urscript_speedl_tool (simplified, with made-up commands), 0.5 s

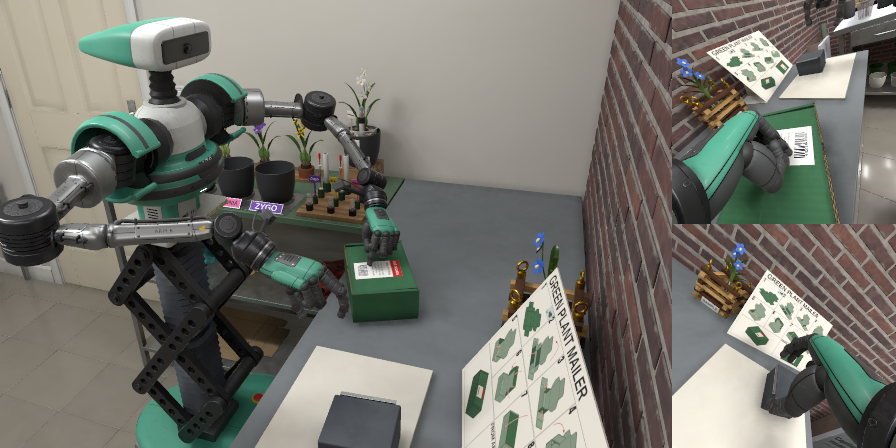R -47 591 823, 31 95 -11, 89 -33 -32, 68, tips 15 5 124, 24 88 126, 6 88 125, -10 40 66, -21 39 59. L 62 710 1192, -20 93 -31, -39 21 90, 0, tips 21 -44 80, 17 -46 124, 6 -43 74, -10 -41 66, -22 -39 60. Base. Camera 1650, -2 45 89, 100 4 0

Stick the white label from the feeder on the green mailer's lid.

right: speedl(in_tool([0.000, 0.000, 0.000, 0.00, 0.00, 0.00]), a=5)
right: rq_move(74)
right: set_thumb([0.000, 0.000, 0.000])
right: set_index([0.000, 0.000, 0.000])
right: set_middle([0.000, 0.000, 0.000])
right: set_ring([0.000, 0.000, 0.000])
right: set_little([0.000, 0.000, 0.000])
left: speedl(in_tool([0.022, -0.073, 0.023, 0.00, 0.00, 0.00]), a=5)
left: rq_move(255)
left: set_thumb([0.000, 0.000, 0.000])
left: set_index([0.001, 0.000, 0.000])
left: set_middle([0.000, 0.000, 0.000])
left: set_ring([0.000, 0.000, 0.000])
left: set_little([0.000, 0.000, 0.000])
set_base([0.000, 0.000, 0.000])
